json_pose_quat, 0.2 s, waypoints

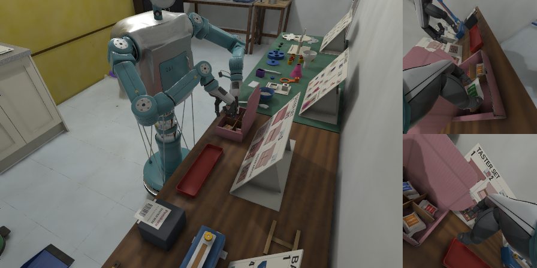R 484 -72 166, 7 -8 -99, 98 19 6, 34, tips 15 13 124, 15 80 125, 6 44 74. L 421 118 80, 11 0 -99, -52 85 -6, 25, tips 15 -17 125, 15 -70 125, 7 -44 70. Base. Camera 910 -791 772, -47 60 -65, 80 60 -2
{"right": {"position": [0.484, -0.072, 0.166], "rotation": [0.052, 0.635, 0.770, -0.007], "gripper": 0.034, "thumb": [0.015, 0.013, 0.124], "index": [0.015, 0.080, 0.125], "middle": [0.006, 0.044, 0.074]}, "left": {"position": [0.421, 0.118, 0.080], "rotation": [0.051, -0.271, 0.961, -0.017], "gripper": 0.025, "thumb": [0.015, -0.017, 0.125], "index": [0.015, -0.070, 0.125], "middle": [0.007, -0.044, 0.070]}, "base": [0.000, 0.000, 0.000]}

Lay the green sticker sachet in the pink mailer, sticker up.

{"left": {"position": [0.420, 0.117, 0.069], "gripper": 0.010, "thumb": [0.015, -0.019, 0.124], "index": [0.015, -0.067, 0.125]}}
